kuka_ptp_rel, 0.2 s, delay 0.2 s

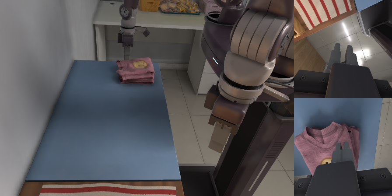R joints 26 56 12 98 2 13 -30, 414 -356 865, 1 1 -100, 4 -100 -1, 5. L joints 46 -6 36 127 0 24 -80, 221 353 1050, -1 0 -100, -57 -82 0, 15. Torso joints 806. Base. Camera 410 660 1391, -9 -79 -60, -100 5 7

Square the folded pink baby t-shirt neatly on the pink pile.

R: PTP_REL {A1 1.26, A2 0.29, A3 0.00, A4 -1.15, A5 4.29, A6 2.29, A7 -5.40}
R: GRIP(14.1)
